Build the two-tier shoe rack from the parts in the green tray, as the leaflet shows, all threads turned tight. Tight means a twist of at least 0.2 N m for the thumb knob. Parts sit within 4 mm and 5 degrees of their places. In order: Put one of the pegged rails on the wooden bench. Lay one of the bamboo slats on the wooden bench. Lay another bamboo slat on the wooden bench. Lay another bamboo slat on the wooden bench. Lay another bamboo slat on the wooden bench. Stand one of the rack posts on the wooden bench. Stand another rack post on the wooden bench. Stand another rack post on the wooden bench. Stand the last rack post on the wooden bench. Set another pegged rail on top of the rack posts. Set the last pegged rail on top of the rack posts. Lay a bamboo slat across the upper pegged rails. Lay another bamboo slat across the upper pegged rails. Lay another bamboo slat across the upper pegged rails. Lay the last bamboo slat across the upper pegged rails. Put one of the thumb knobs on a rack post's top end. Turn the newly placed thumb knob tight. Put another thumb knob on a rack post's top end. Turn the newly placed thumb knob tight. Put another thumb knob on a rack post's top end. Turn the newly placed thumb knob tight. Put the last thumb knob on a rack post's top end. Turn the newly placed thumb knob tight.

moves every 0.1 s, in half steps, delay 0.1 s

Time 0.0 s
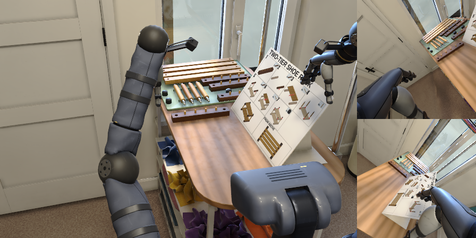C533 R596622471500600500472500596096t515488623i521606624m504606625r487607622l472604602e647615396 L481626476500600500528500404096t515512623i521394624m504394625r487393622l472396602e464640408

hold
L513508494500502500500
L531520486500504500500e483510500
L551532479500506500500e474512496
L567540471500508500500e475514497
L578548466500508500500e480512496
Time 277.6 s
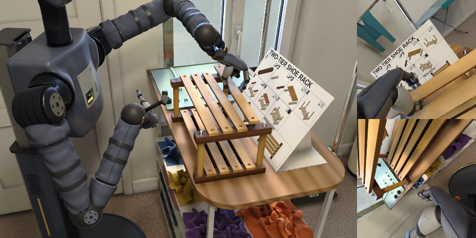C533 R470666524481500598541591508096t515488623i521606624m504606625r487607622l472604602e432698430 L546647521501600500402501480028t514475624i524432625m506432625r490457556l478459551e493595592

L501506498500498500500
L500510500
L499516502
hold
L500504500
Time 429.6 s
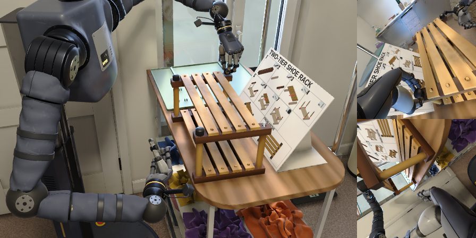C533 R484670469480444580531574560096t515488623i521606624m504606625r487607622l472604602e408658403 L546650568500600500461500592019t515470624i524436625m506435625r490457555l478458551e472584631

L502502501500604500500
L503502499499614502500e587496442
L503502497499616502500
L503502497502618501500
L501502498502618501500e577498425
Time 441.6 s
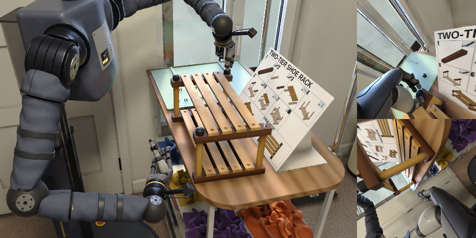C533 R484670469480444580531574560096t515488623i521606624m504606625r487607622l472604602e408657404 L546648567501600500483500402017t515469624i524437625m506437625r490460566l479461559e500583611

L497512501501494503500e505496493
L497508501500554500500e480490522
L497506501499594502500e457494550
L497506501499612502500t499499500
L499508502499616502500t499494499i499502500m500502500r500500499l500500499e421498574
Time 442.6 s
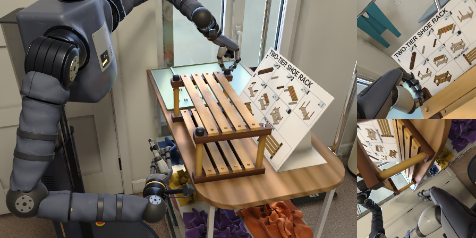C533 R483670469479444580532574560096t515488623i521606624m504606625r487607622l472604602e408658404 L546649567500600501400500494015t516468624i523438625m506437625r490460563l479461556e477584629

L499506502500580500500r500499497l501499498e462504515
L501508503499574502500l500499498
L501508503497572501500t498495499
L500506504498570499500r500499499
L500506504498570499500
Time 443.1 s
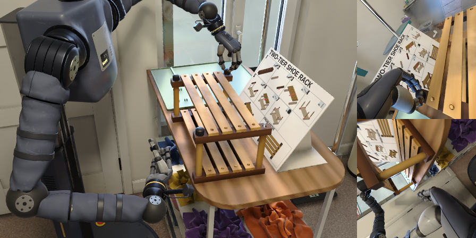C533 R483670469479444580532574560096t515488623i521606624m504606625r487607622l472604602e408658404 L546649567500600501421500561016t516468624i524438625m506437625r490459559l478459553e468585633

L503506503500574500500i500501500
L503506503500580500500e537514487
L504506501499584502500r500500499
Re498500499 L504508501499594502500t498496499m500502500e562520468
L504506501500606500500t498497499i500501500
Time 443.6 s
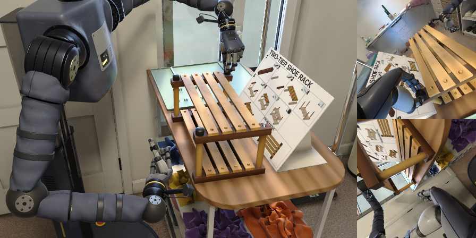C533 R483670469479444580532574560096t515488623i521606624m504606625r487607622l472604602e408658404 L546649567500600501480499598015t516468624i524438625m506437625r490458558l478459553e475587630

L504506501500614500500
L504506500499614502500t498498499r500500501
L503500499499582502500t497499500i499500500l501500501e563498450
L502492501500538500500r500500502
L501490503500510500500t498498499
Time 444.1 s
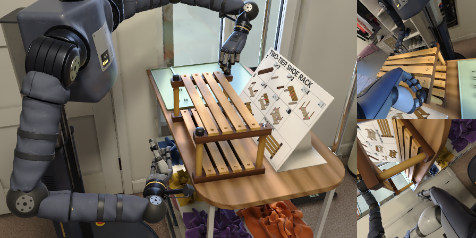C533 R484670469480444580531574560096t515488623i521606624m504606625r487607622l472604602e408658404 L546649567500600500562500579016t515468624i523437625m506437625r490458559l479459554e494589617

Lt501499500m500501500l500501501
Lt502502500i501500500m500499500r500501506l500502506
Lt501503501
hold
hold
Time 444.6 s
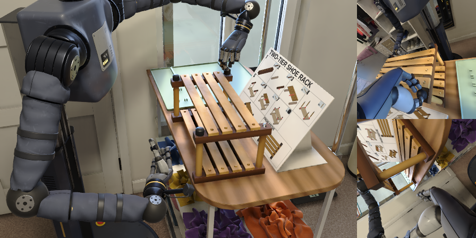C533 R484670469480444580531574560096t515488623i521606624m504606625r487607622l472604602e408658404 L546648567500600500563500578016t515469624i524437625m506437625r490459565l479461559e495589616

L499500502500452500500
L499500502500406500500
L497500503500386500500
L495498502499386497500e413492558
L498498499499396497500
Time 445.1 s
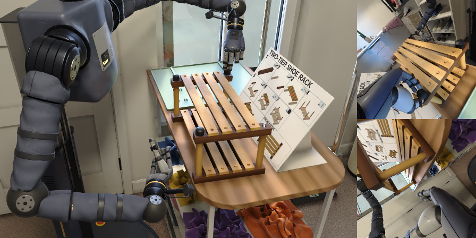C533 R484670469479444580531574560096t515488623i521606624m504606625r487607622l472604602e408658404 L546648568500600501503499600017t515469624i524437625m506437625r490459566l479461560e484589625

L499500497498406499500
L499500497498414499500
L501500498499420497500
L500500500499424497500
L498500499500426500500
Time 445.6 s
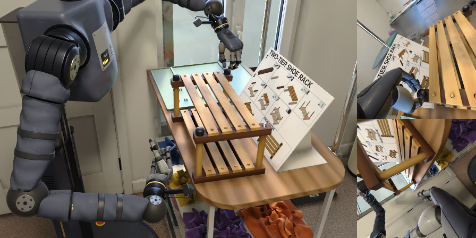C533 R484670469480444580531574560096t515488623i521606624m504606625r487607622l472604602e408658404 L546648567500600501429500570017t515469624i524437625m506437625r490459566l479461560e468588633

L499498497500424500500
L501500498500422500500
L503502499500418500500
L503500499501410498500e554498478
L503500499501400498500
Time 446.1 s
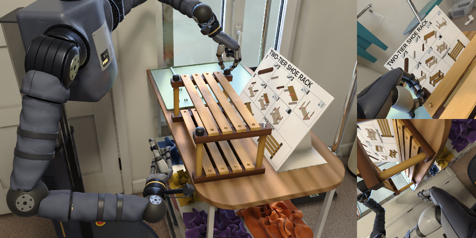C533 R484670469480444580531574560096t515488623i521606624m504606625r487607622l472604602e408658404 L546648567500600500400500505017t515469624i524437625m506437625r490459566l479461560e470588632

L503500499500390500500e593498451
L501502498500386500500
L501500498502384501500e597502429
L501502498501392503500
L500506500503432503500
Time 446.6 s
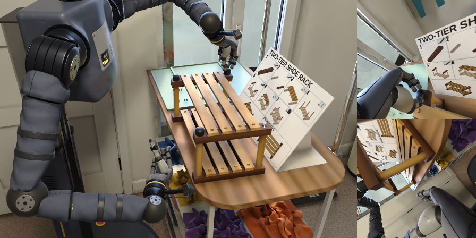C533 R484670469480444580531574560096t515488623i521606624m504606625r487607622l472604602e408658404 L546648567502600499443500418017t515469624i524437625m506437625r490459566l479461560e492588619

L498512499503482503500
L497512503501542503500
L497508503499588502500m501500500
L497508503499610502500m501500501
L497508503501614503500
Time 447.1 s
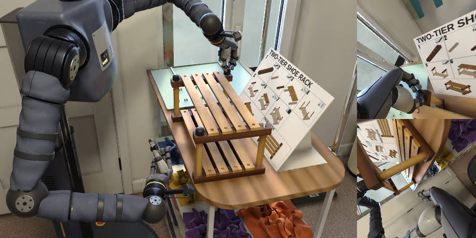C533 R483670469479444580531574560096t515488623i521606624m504606625r487607622l472604602e408658404 L546649567501600500426501433017t516469624i524437625m506437625r490459566l479461560e492589619

L497508503502612501500
L499508502500608500500
L499508504499598502500
L499508504499586502500t498499500
L500508504498578499500
